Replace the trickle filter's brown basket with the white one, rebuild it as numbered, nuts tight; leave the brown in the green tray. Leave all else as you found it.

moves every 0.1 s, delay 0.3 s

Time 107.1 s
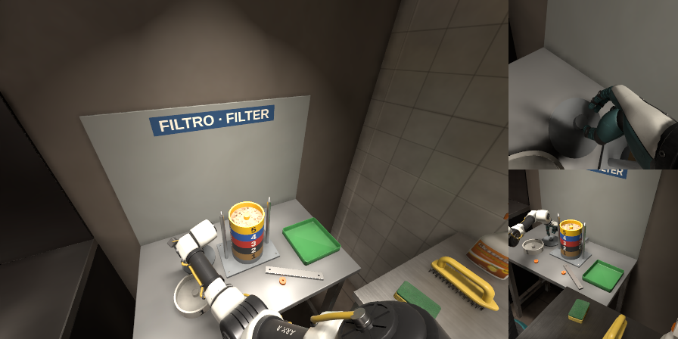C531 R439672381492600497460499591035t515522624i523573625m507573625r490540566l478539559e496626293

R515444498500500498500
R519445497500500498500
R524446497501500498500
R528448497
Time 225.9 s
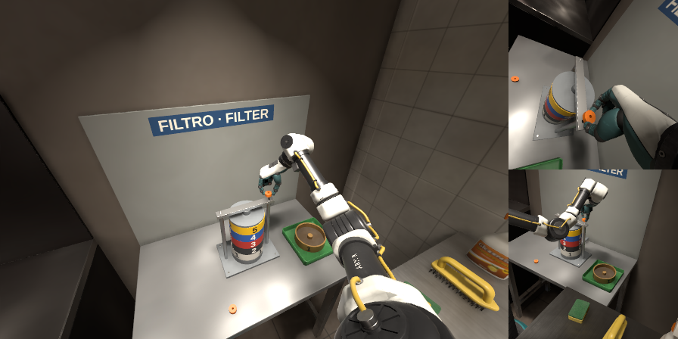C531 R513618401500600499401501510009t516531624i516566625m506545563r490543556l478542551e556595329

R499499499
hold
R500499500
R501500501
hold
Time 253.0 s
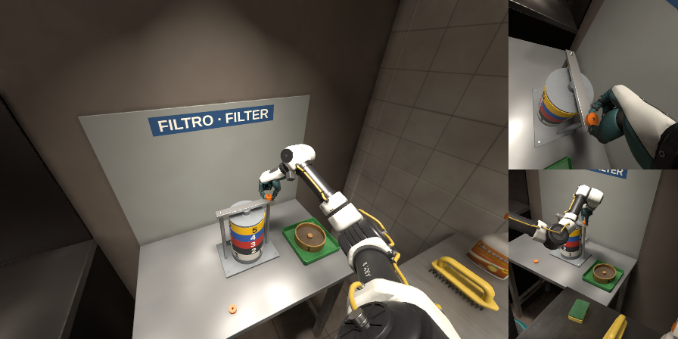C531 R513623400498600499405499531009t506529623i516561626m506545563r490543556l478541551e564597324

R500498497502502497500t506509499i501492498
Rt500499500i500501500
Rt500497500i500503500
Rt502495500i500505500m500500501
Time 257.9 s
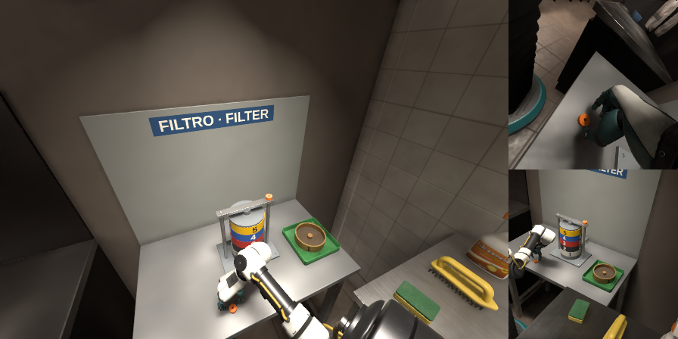C531 R479688333500600500408500461025t514519624i515575625m506544574r490540566l479539559e543638279

R499507499t500511500i500489500
R499503499i500489500
Rt500510500i500490500
Rt501502499i501497499
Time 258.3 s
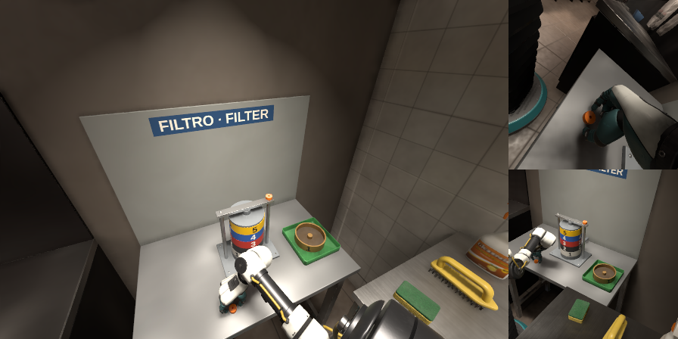C531 R480693332500600500408500460020t515523624i515571625m506544574r490540566l479539559e542638278

Rt502509498i502490497m500500498r500500498l500500498
Rt502516495i503483494m500500497r500500497l501500497
Rt501518494i502483494m500500497
R499493500t501519494i502482494m500500497r500500497l501501497
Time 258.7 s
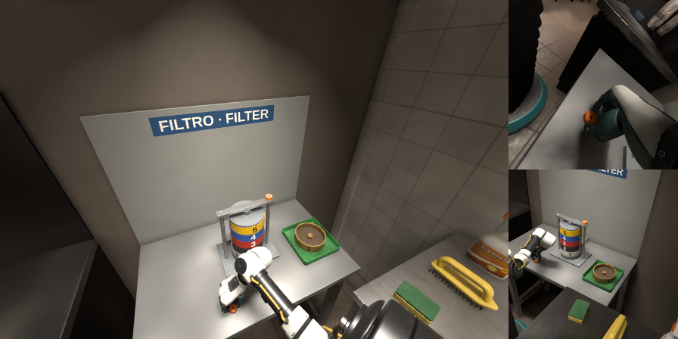C531 R480693332500600500408500460011t515528624i516565625m506544573r490540565l479539559e542638278

R499486500m500500497r500500497
R498474503501503499500i503482494m500500497l500500498
R497462507500505500500m500500497r500500497l500500498
R497452511500507500500
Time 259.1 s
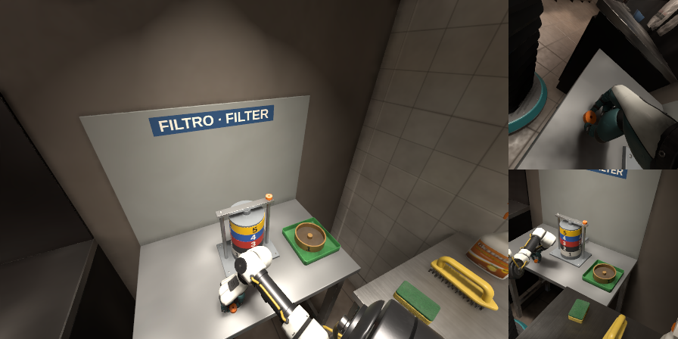C531 R480691333500600500408500460010t515529624i515564625m506544569r490540561l479540555e543638279

R496449513500508500500m500500497r500501497l500501498
R495449514500509500500
R495448515500509500500m500500497r499501498
R495447516500508500500m500501498r499501499l500501499
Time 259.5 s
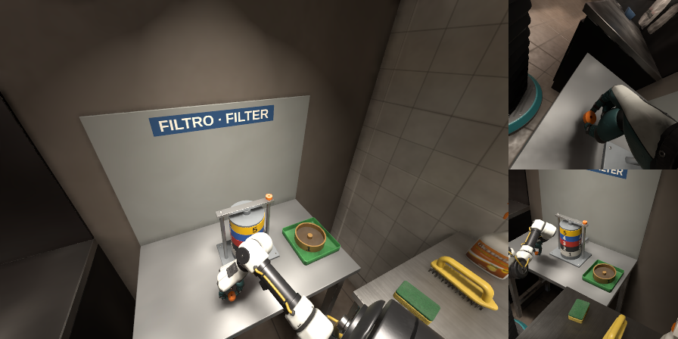C531 R479672337500600500405500469010t515529624i515564625m506544566r491541558l479540553e546636284

R495448516500507500500
R495449517500507500500
R494450519500507500500r500502499
R493451522500507500500
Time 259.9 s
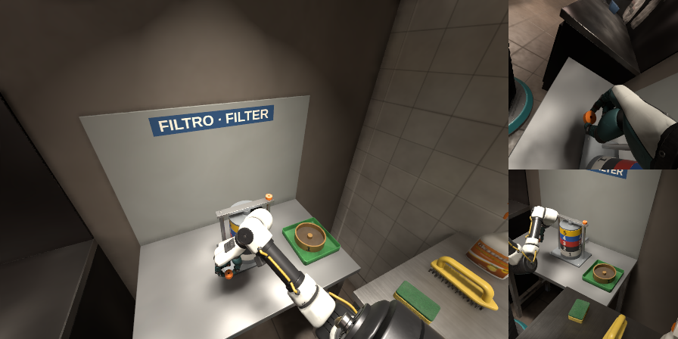C531 R477650344500600501402500481010t515529624i515564625m507545563r490542556l478541551e548631295

R493453525499508500500
R492457530500509500500
R490461535500509500500
R489469540500508500500
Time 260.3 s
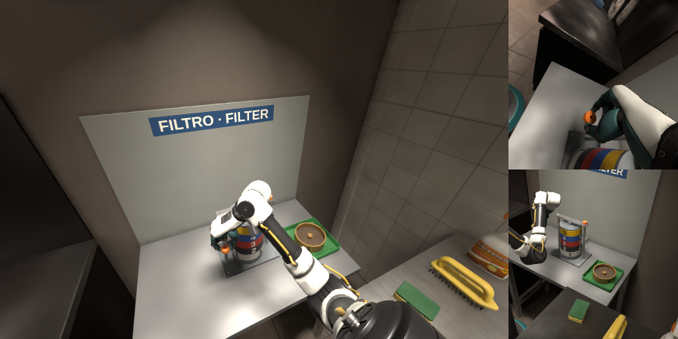C531 R475630353500600500400500492010t515529624i515564625m507545563r490543556l478542551e544623309

R488477545500509500500
R489488541501508500500
R491496534501506500500
R494503522
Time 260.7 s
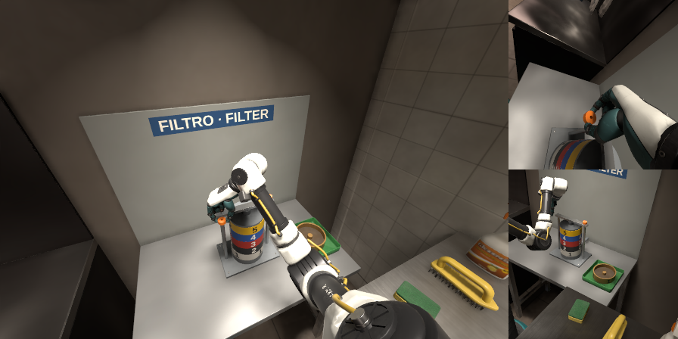C531 R471617371500600499400500505010t515529624i515564625m507545563r490543556l478542551e531615320

R497507511501502500500
R499506503
hold
hold
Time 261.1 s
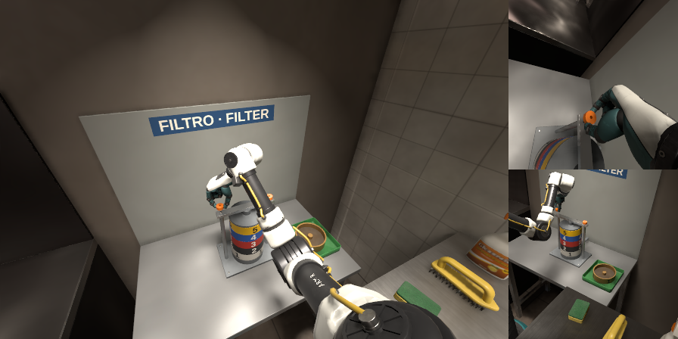C531 R468618381500600499401500511010t515529624i515564625m507545563r490543556l478542551e524611322

hold
hold
hold
hold
R500498498
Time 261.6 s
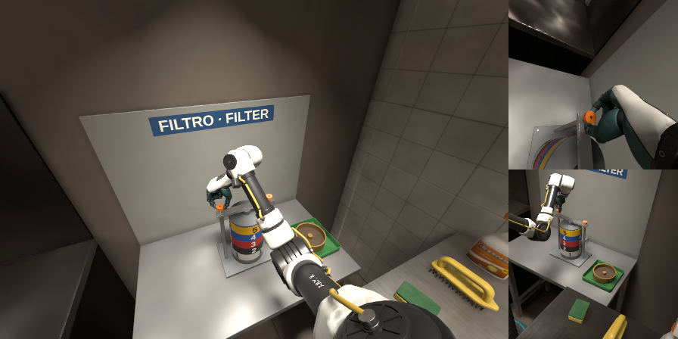C531 R468619382500600500401500511010t515529624i515564625m507545563r490543556l478542551e524612322

R500497497
hold
R500498498
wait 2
R500499499
R500501500
R500502500
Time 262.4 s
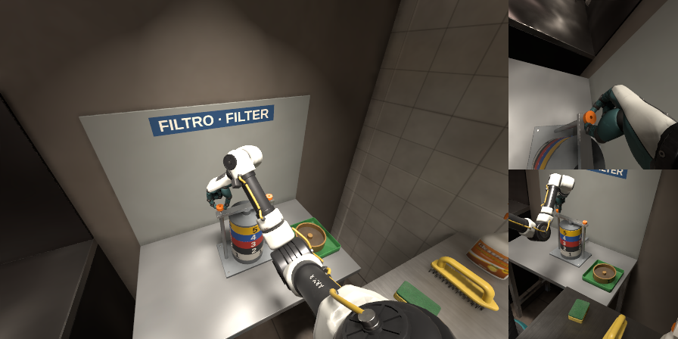C531 R468618381500600500401500511010t515529624i515564625m507545563r490543556l478542551e524612322

R500502499
R500501498
R500501498
R499502498
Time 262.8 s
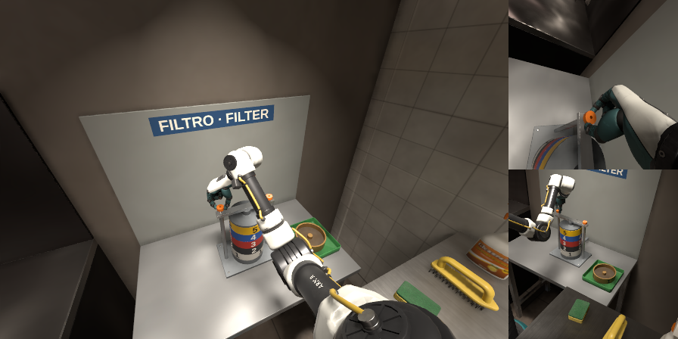C531 R468620382500600500401500511010t515529624i515564625m507545563r490543556l478542551e524612322

R499503498
R500502498
R500501499
hold
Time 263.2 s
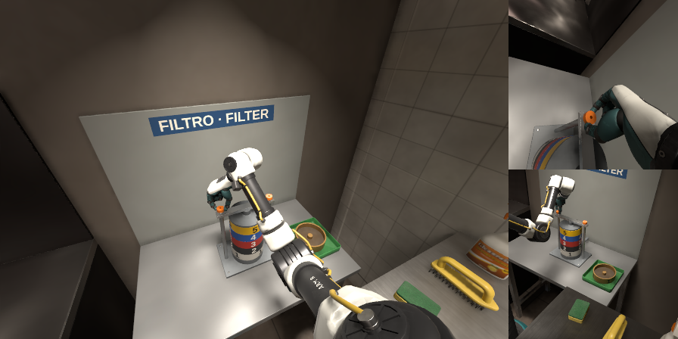C531 R468621382500600500401500511010t515529624i515564625m507545563r490543556l478542551e524613321

R500499498
hold
hold
hold
R501499498t502511497i502489497
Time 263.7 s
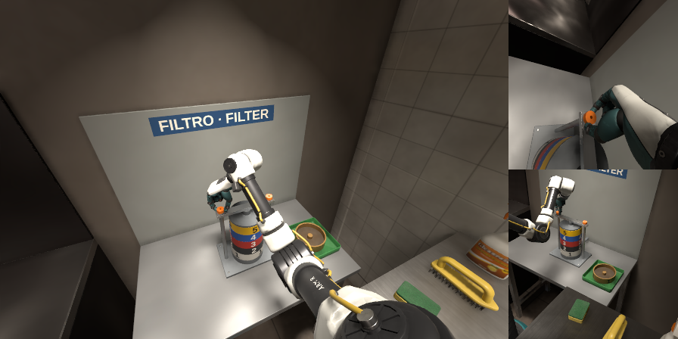C531 R468622382500600500401500511010t514529624i515564625m507545563r490543556l478542551e524613321

R502499498t500502500i500498500
R503498498t500498500i500501500
R504498497t500496500i500503500
R505498497t500491500i500506499m500500502r500499501l500499501
R505497497t500489500i500509499m500499506r500499502l500499504
R505497497i501508500m500500506r500498506l500499503
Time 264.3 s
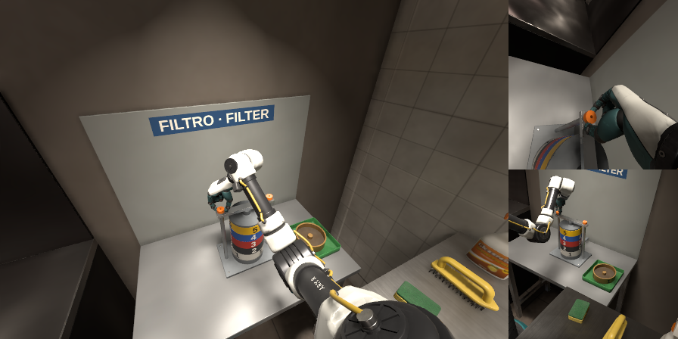C531 R469622382500600500401500511013t514528624i515568625m507545563r490543556l478542551e526613321

R504497497i501506500m500500506r500499504l501499505
R502497498t501498501i501502501m500500505r500497504l501499504
R502497499i500499500m500499504r500498504l501499504
R508497506i500497500m500499503
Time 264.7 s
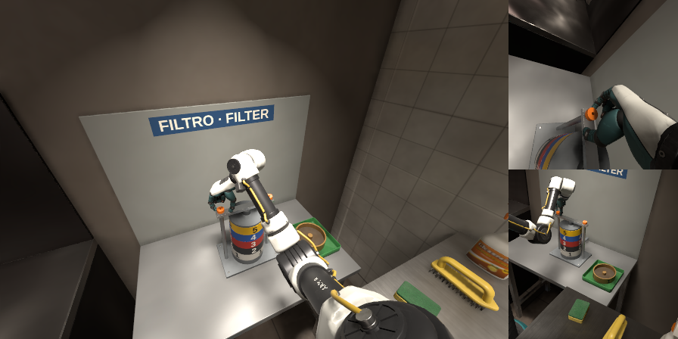C531 R471622381500600500401500511029t514518624i515579625m507544569r490541560l478540554e528613321

R515498512
R522498506i499495500r500501501l500500501
R523499494i500492500r500501501
R515499481i501489500r500501501
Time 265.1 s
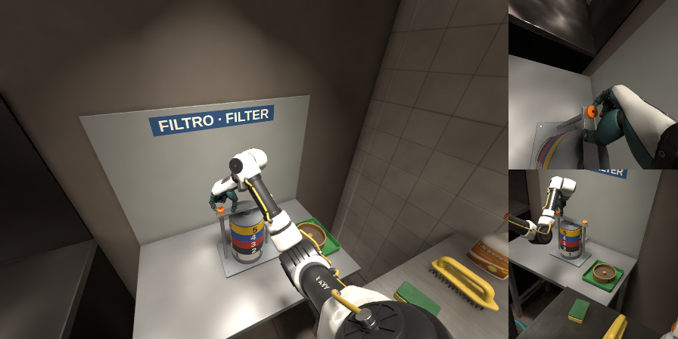C531 R474621383500600500401500511032t515516625i515583625m507543574r490539564l479539559e531612323

R503498473i503489500
R487498476i502495500
R477498489i501500500
R477499506i500503500
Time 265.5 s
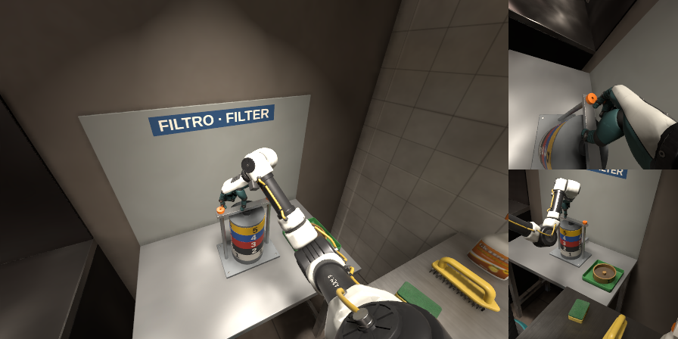C531 R480621380500600500401500512028t515516625i514575625m507543574r490540565l479539560e541613320

R485500517i500504500
R500499522i499505500
R515499521i498503500
R524499510i498499500
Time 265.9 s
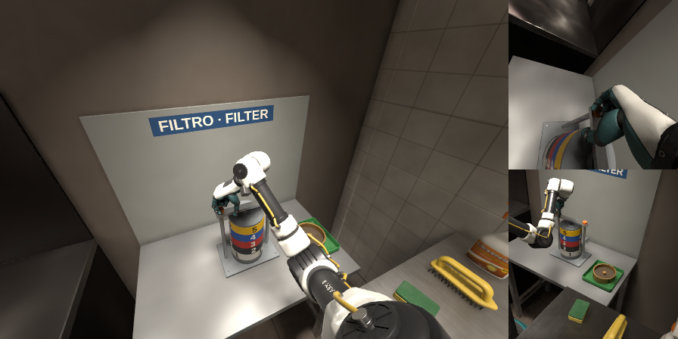C531 R473621378500600500401500511027t515516625i517573625m507543574r490540566l479539560e530614322

R525499494i498494500
R516498480i500491500
R503498473i502490500
R486498476i502495500
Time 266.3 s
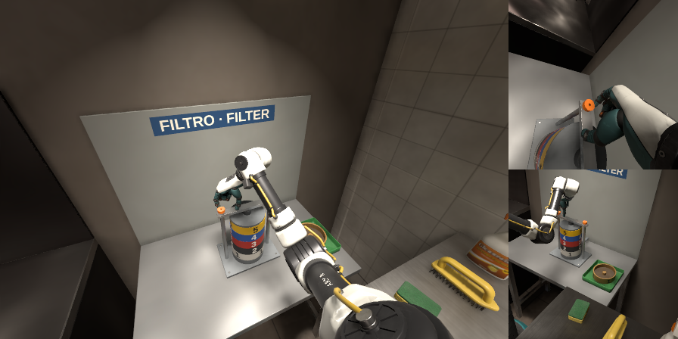C531 R478621384500600500401500511033t515516625i513585625m507543574r490540566l479539560e538611322

R477499488i501499500
R478499506i500502500
R486500518i500503500
R501499522i499504500
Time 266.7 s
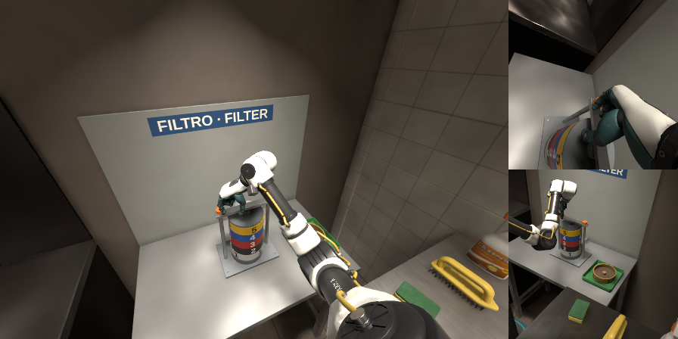C531 R476621376500600500401499511027t515516625i515574625m507543574r490540566l479539560e535615320

R515499521i499502500
R524499509i499498500
R525498494i499494500
R516498480i501491500
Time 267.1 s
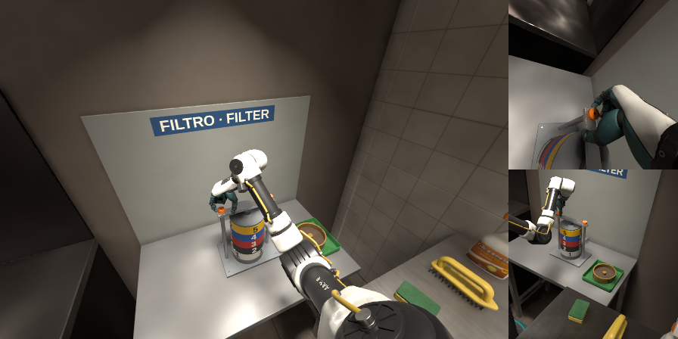C531 R473621383500600500401500511031t515516625i515582625m507543574r490540566l479539560e532612323

R503498473i502491500
R487498476i502496500
R478499489i501500500
R478499505i500502500
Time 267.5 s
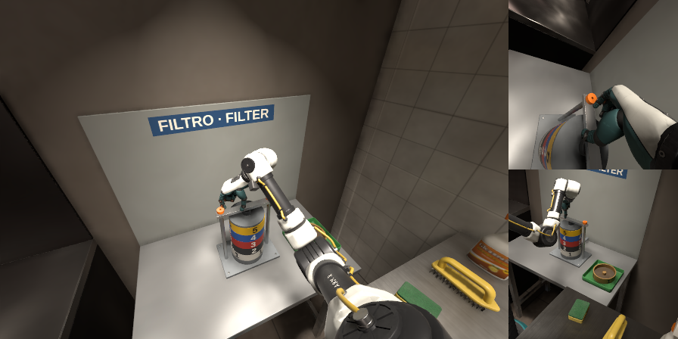C531 R480621380500600500401500512028t515516625i514576625m507543574r490540566l479539560e541613320

R486500517i500503500
R501499523i499506501
R515499522i498503500
R524499509
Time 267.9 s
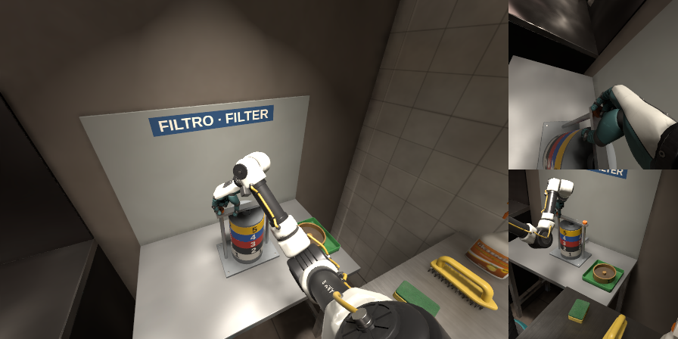C531 R473621378500600500401500511027t515516625i516573625m507543574r490540566l479539560e530614321

R525498494i499494500
R516498481i501491500
R503498473i502490500
R487498474i502493500
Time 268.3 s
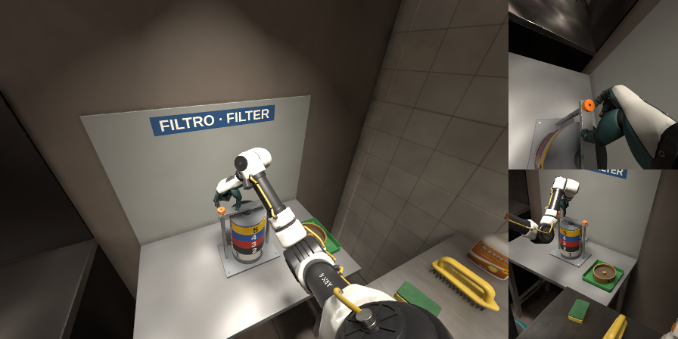C531 R478622384500600500401500511033t515516625i513585625m507543574r490540566l479539560e538611322

R478498487i501499500
R478499505i501502500
R485500516i500504500
R493499514i499504500
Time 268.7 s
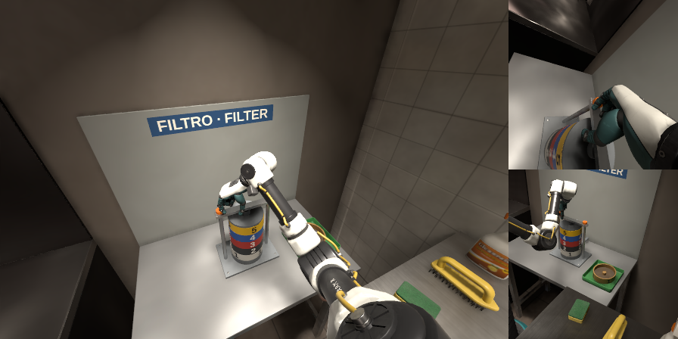C531 R476621376499600500401499512027t515516625i515574625m507543574r490540566l479539560e535615320

R500499508i498503500
hold
hold
hold
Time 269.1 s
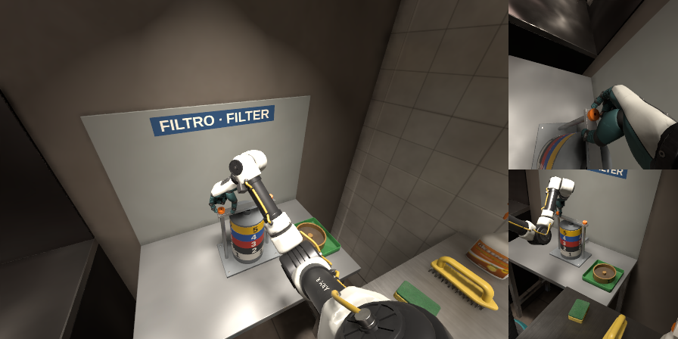C531 R472622381500600500401500511029t515516625i515579625m507543574r490540566l479539560e529613322

Ri500497500
Ri500496500
Ri500495500
R502498500
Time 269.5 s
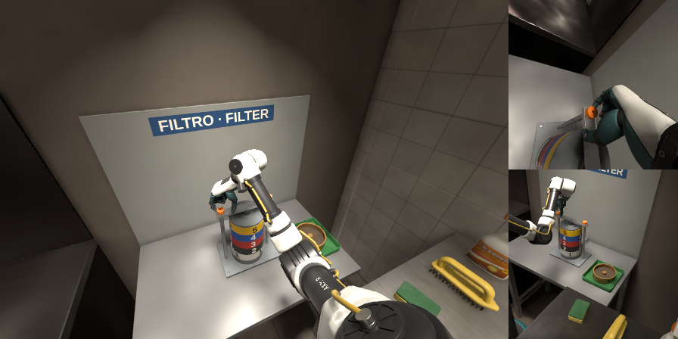C531 R472622381500600500401500511030t515516625i515581625m507543574r490540566l479539560e529613321

R508498506i501495500
R515498511
R522499506i501492500
R524499494
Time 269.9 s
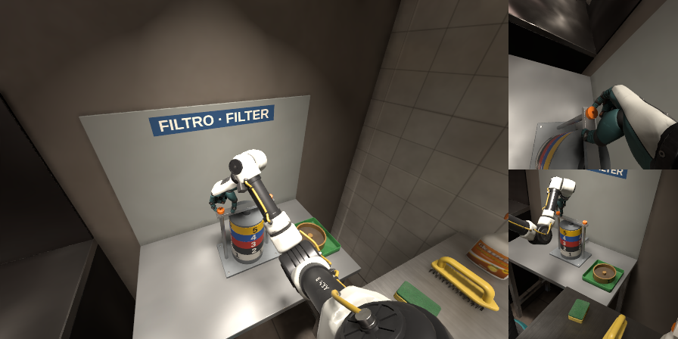C531 R472622381500600500401500511030t515516625i514580626m507543574r490540566l479539560e530613322

R516499481i502488499
R502498473i503491499
R487498479i501499500
R478499490i500504501
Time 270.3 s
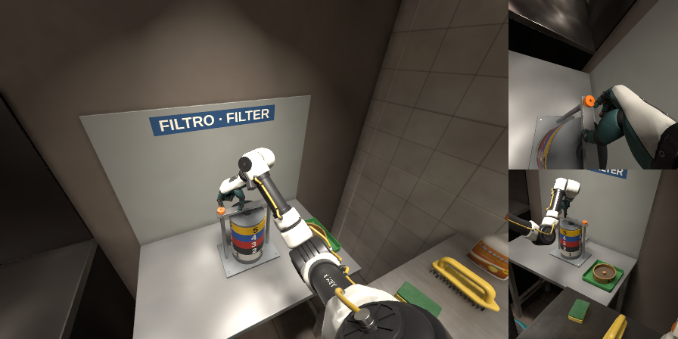C531 R480622382500600500401500512028t515516625i514576626m507543574r490540566l479539560e541612321

R478499506i499505501
R484499516i499504500
R493499514
Ri498502499
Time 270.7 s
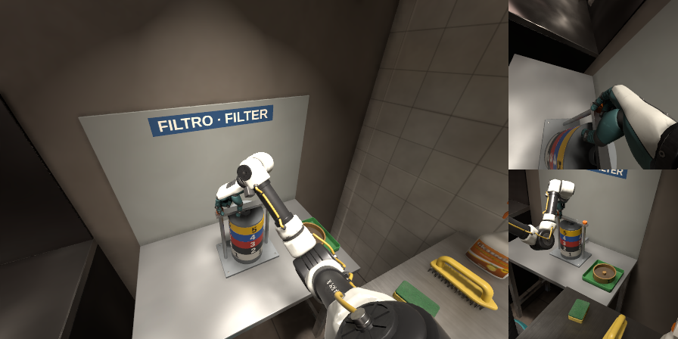C531 R474622377500600500401500511027t515516625i516574626m507543574r490540566l479539560e533615320

hold
Ri499498500
Ri500496500
Ri500495500
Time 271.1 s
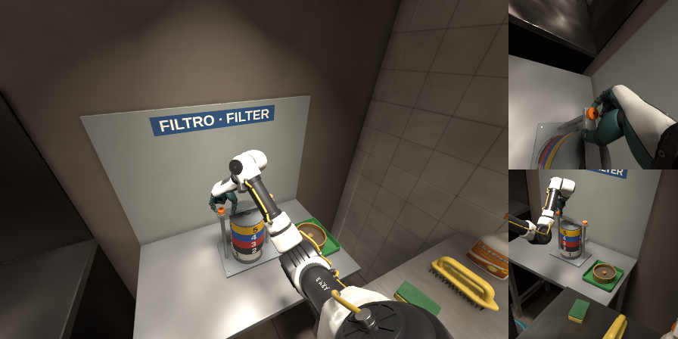C531 R472622381500600500401500511030t515516625i515580625m507543574r490540566l479539560e530613321

Ri500494500
R500498499
R501498500i501494500
R508498506i501494500
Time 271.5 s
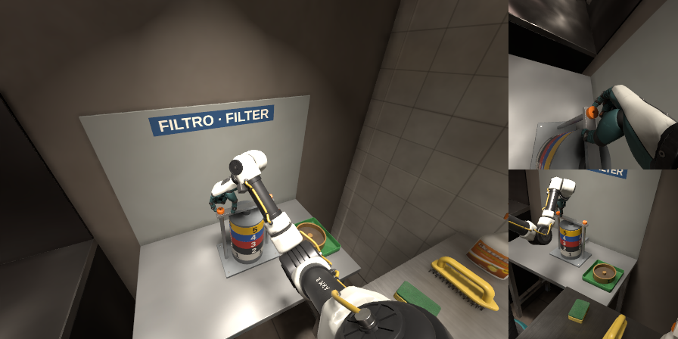C531 R472622381500600500401500511031t515516625i514581625m507543574r490540566l479539560e529614321

R516498512i501493499
R522498506
R524498494i501488499
R515498481i503488499
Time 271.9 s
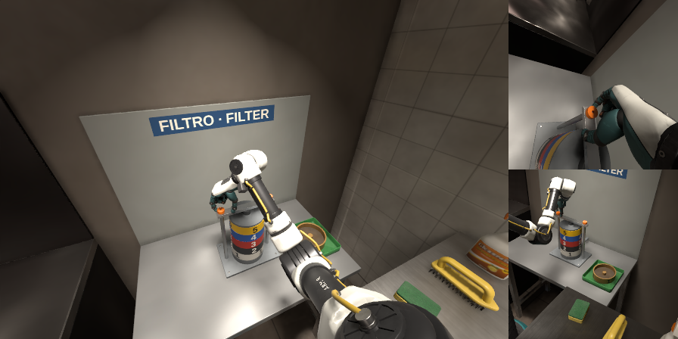C531 R474622383500600500401500511032t515516625i515583626m507543574r490540566l479539560e532612323

R502498473
R487498479i500502501
R478499491i499506501
R478499506
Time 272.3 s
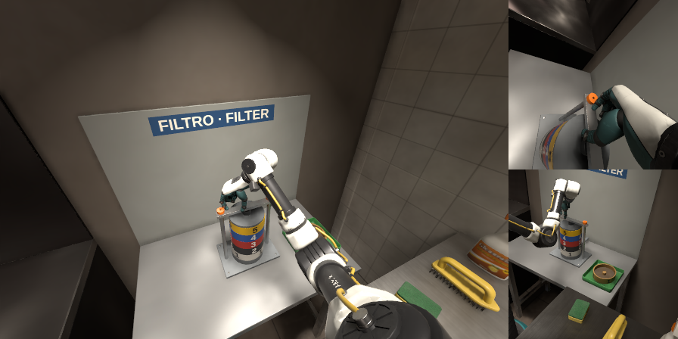C531 R480622379500600500401500511026t515516625i516571625m507543574r490540566l479539560e541613320

R485499517
R499499523i499505500
R513499522i498502500
R520499513
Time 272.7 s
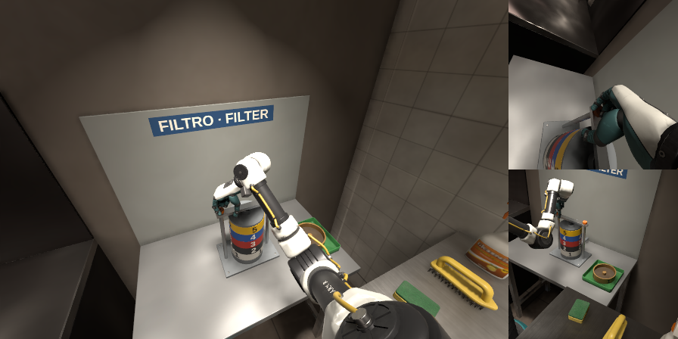C531 R473622378500600500401500511027t515516625i517574625m507543574r490540566l479539560e531614321

R516498503i499494500
R498497501i500492500
R480498501t500502500
R476499493t500506499i501496499
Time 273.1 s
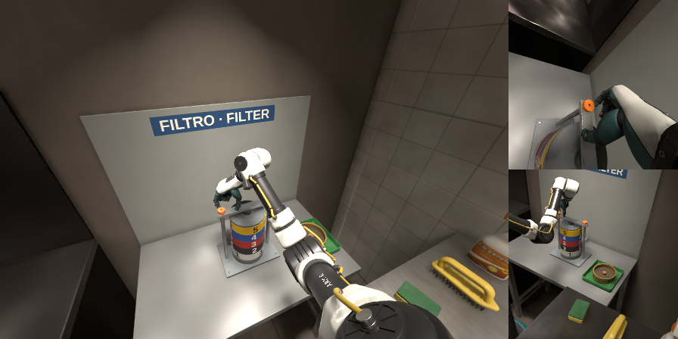C531 R477622385500600500401500511032t515516625i514583626m507543574r490540566l479539560e535611323

R482500483501499499500t501515497i502488498m500500498r500500498l500500498
R491500486501493499500t502526493i503477494m500500497r500500497l501500497
R497500494500484500500t500499501i500499501m500500501r500500501l501500500
R499499499499472500500t499498501i500498500m500500501r500500501l500500501
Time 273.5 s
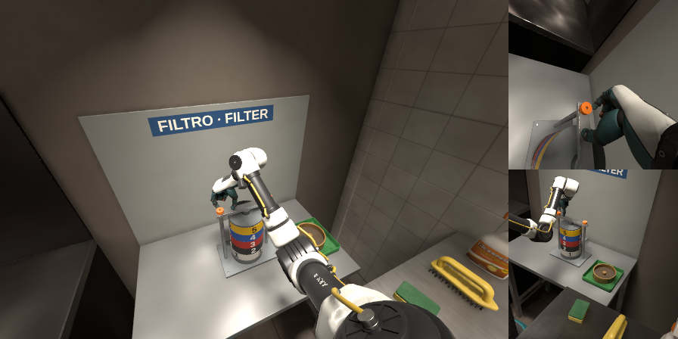C531 R470622384500600500401500511023t515520624i515574625m507543574r490540566l479539560e526613321

R500499499500465500500t500507499i501491498m500501498r500501498l500501499
R499498498500475500500t502520493i503479493m500500497r500500497l500500497
Rt502523492i504475491m500500497r500500497l501500497
Rt501515495i503484495m500500497r500500497l501501498
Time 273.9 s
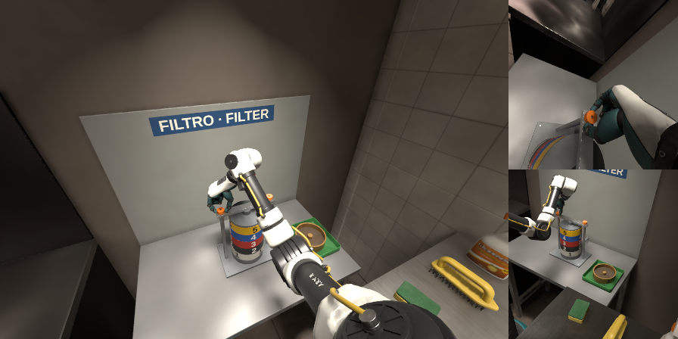C531 R468623382500600500402500481013t515527623i515569625m507543573r490540565l479539559e520607325

Rt500510497i501490497m500500497l501501498
Rt500512497i501488497m500500497r500500497l500500498
R500498498t501510497i501489497m500500497r500501497l500500498
Rt501515496i501485496m500500497l500500498
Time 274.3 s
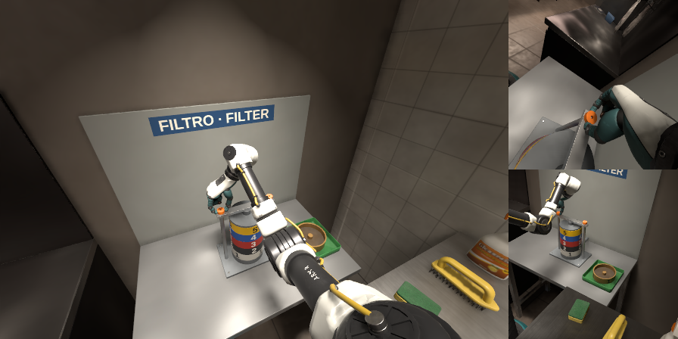C531 R469623381500600500406500466011t516529623i517566624m507544569r490541561l479540555e519606326

Rm500500497r499501498l500501498
R500498498500503500500i502485496m500501498r499501498
R500498499500521500500
R500498499501540500500
